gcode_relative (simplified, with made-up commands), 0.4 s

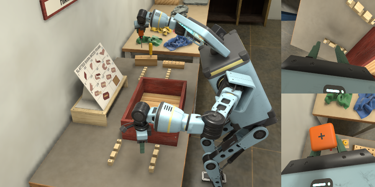R 630 -661 304, 14 -58 -80, -97 -25 2, 42. L 513 526 175, 1 -1 -100, 17 -99 1, 50. Base. Camera 390 1494 1117, 10 -83 -55, -99 -10 -3

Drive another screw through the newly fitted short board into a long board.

T1 G91 G1 X-61.7 Y8.5 Z19.3 A2.6 B0.8 C12.8 S31.9
